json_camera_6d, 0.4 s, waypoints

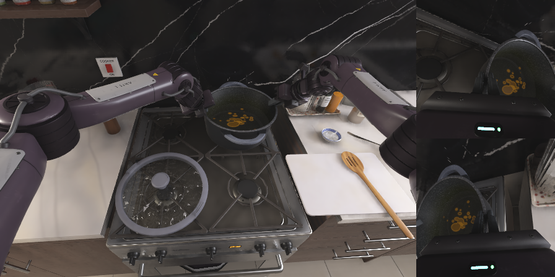R 260 -140 788, -37 15 92, 93 14 35, 9. L -19 -111 765, 19 9 98, 92 -35 -14, 9. Base. Head 0 46. Camera 1487, 0 -69 -72
{"right": {"position": [0.260, -0.140, 0.788], "rotation": [0.081, -0.979, 0.187, 0.926, 0.143, 0.349], "gripper": 0.009}, "left": {"position": [-0.019, -0.111, 0.765], "rotation": [-0.332, -0.931, 0.150, 0.925, -0.352, -0.144], "gripper": 0.009}, "base": [0.000, 0.000, 0.000], "head": [0.001, 0.798]}

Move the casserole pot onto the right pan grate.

{"right": {"position": [0.259, -0.143, 0.787], "rotation": [0.100, -0.978, 0.184, 0.923, 0.160, 0.349], "gripper": 0.000}, "left": {"position": [-0.017, -0.111, 0.763], "rotation": [-0.326, -0.933, 0.149, 0.924, -0.348, -0.158], "gripper": 0.000}, "base": [0.000, 0.000, 0.000], "head": [0.001, 0.798]}
